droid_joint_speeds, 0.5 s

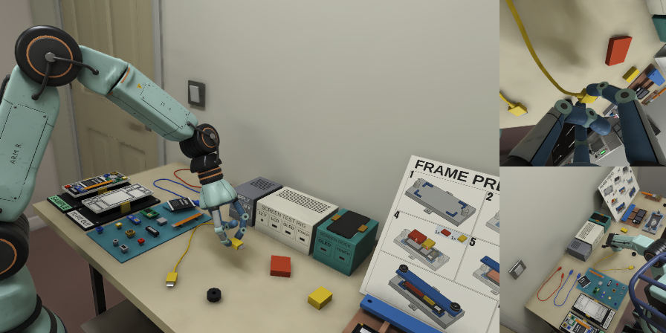R joints 15 8 113 -34 46 94, 397 -221 88, 4 -47 -88, 7 -88 47, 27, tips 0 28 102, 16 5 144, -17 6 144. Torso joints 246. Base. Camera -98 -731 565, 68 64 -37, 70 -71 6

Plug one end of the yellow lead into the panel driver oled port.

[0.28, -0.05, 0.10, 0.72, -0.74, -2.12, 0.92, 0.000, 0.000, 0.000, 0.000, 0.000, 0.000, 0.000, 0.000, 0.000, 0.000, 0.000, 0.000, 0.000]
